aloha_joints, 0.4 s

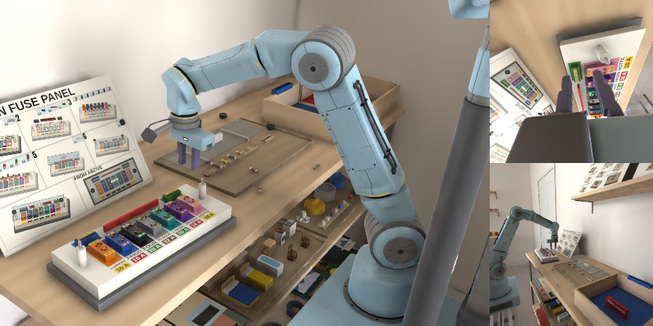R joints -31 24 -23 94 -11 75 76, 542 125 133, 0 1 -100, -100 3 0, 30. Torso joints 425. Base. Camera -158 892 677, 50 -73 -47, -81 -59 5
[-0.534, 0.414, -0.393, 1.645, -0.184, 1.315, 1.323, 0.41, 0.425, 0.000, 0.000, 0.000]

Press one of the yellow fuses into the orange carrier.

[-0.337, 0.457, -0.404, 1.628, -0.158, 1.292, 1.089, 0.41, 0.425, 0.000, 0.000, 0.000]
